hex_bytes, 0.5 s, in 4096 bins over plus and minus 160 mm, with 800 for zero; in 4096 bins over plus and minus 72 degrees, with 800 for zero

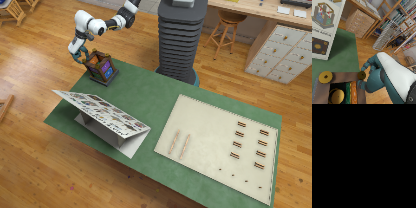R -449 650 645, 0 100 -1, -84 -1 -54, 17, tips 13 23 124, 18 65 126, 7 45 70, -10 41 62, -21 40 56. Base. Camera 823, -3 88 47, 100 4 0

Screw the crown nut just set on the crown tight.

800800800800800800FFF80B8D77F781B7247DE800800800800800800800800800800800800
